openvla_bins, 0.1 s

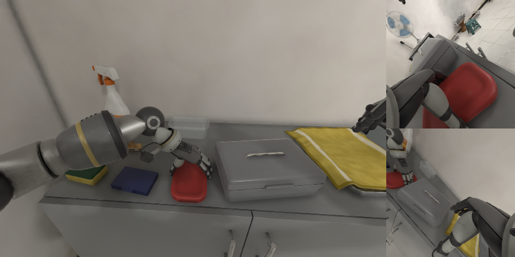R 292 22 251, 0 85 53, -8 -52 85, 81, tips 12 -10 103, 18 88 105, 3 89 105, -11 90 103, -24 86 87. L -8 137 501, 1 82 58, -100 -4 7, 81, tips 13 14 101, 18 -95 101, 3 -93 103, -11 -93 100, -24 -87 86. Camera 394, 0 -85 -53

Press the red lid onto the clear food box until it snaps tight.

128 128 128 128 128 128 255 128 128 128 128 128 128 128 128 128 128 128 128 128 128 128 128 128 128 128 128 128 253 128 128 128 128 128 128 128 128 128 128 128 128 128 128 128
